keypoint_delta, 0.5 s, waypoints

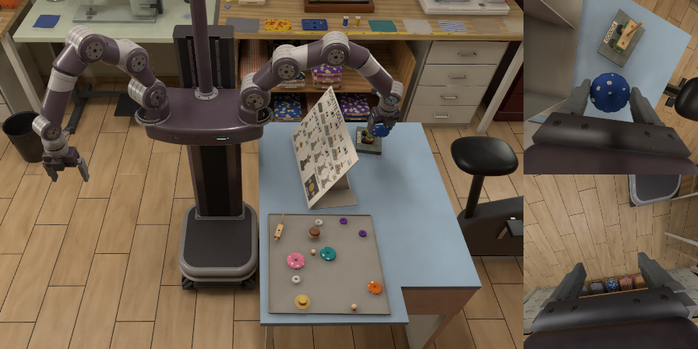R -625 1125 977, 0 100 0, 100 0 1, 94. L 477 1162 1276, 5 97 26, 98 -10 18, 70. Base. Camera 1374, 1 75 66, 100 -1 0

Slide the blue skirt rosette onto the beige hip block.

R500500500 L510512589496505488506486549 B500500500
